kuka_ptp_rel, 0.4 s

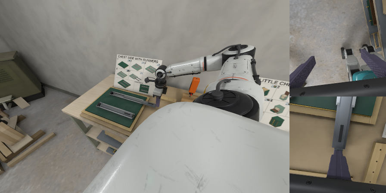R joints 61 101 -83 107 -91 67 -3, 294 -535 851, 0 0 -100, 17 -99 0, 0. L joints 120 58 -84 119 -59 109 -112, 330 239 1146, 0 0 -100, 0 -100 0, 128. Torso joints 381. Base. Head -58 41. Camera 115 -71 1358, 40 -64 -66, -85 -53 0

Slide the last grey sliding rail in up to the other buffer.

R: PTP_REL {A1 1.14, A2 -11.55, A3 4.39, A4 -9.21, A5 -1.40, A6 5.88, A7 2.06}
R: GRIP(0.4)
